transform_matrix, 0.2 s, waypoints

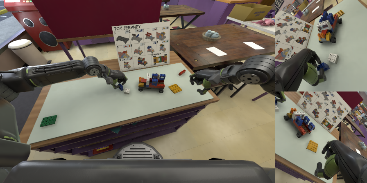R 402 -298 113, 0 -1 -100, 96 26 0, 19, tips 17 23 106, 17 71 107, 6 44 74, -10 40 66, -21 39 60. L 483 109 36, -1 0 -100, -66 75 1, 7, tips 17 -31 107, 18 -63 108, 7 -44 74, -10 -40 66, -21 -39 59. Base. Head 0 52. Camera 96 -1 478, 61 0 -79, 0 -100 0
right matrix: -0.265 0.964 0.000 0.402 0.964 0.265 -0.009 -0.298 -0.008 -0.002 -1.000 0.113; gripper: 0.019; thumb: 0.017 0.023 0.106; index: 0.017 0.071 0.107; middle: 0.006 0.044 0.074; ring: -0.010 0.040 0.066; little: -0.021 0.039 0.060
left matrix: -0.748 -0.664 -0.006 0.483 -0.664 0.748 0.004 0.109 0.002 0.007 -1.000 0.036; gripper: 0.007; thumb: 0.017 -0.031 0.107; index: 0.018 -0.063 0.108; middle: 0.007 -0.044 0.074; ring: -0.010 -0.040 0.066; little: -0.021 -0.039 0.059
base: 0.000 0.000 0.000
head: 0.000 0.908

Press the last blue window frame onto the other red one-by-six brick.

right matrix: -0.264 0.964 0.000 0.402 0.964 0.264 -0.009 -0.297 -0.009 -0.002 -1.000 0.113; gripper: 0.020
left matrix: -0.747 -0.664 -0.005 0.484 -0.664 0.747 0.004 0.109 0.001 0.006 -1.000 0.035; gripper: 0.008; thumb: 0.017 -0.030 0.106; index: 0.018 -0.061 0.108; ring: -0.010 -0.039 0.066; little: -0.021 -0.038 0.059
